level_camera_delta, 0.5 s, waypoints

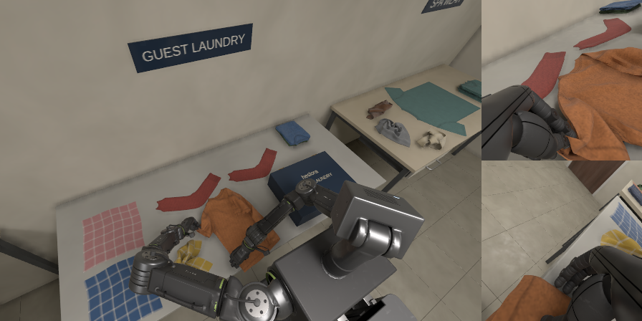R 55 1102 290, 5 100 4, -78 6 -62, 34, tips 13 15 104, 18 62 105, 3 63 105, -11 63 102, -23 65 92. L -162 1064 436, 47 88 3, 7 0 -100, 0, tips 9 -40 103, 18 -41 105, 2 -43 107, -11 -38 103, -24 -40 92. Base. Camera 1116, 4 77 64, 100 -5 0

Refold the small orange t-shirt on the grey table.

R504502503501500499484t500508500i500493500m500491500r500491500l500492500 L499500500t512462470i495525485m503518489r500500500 B500500500
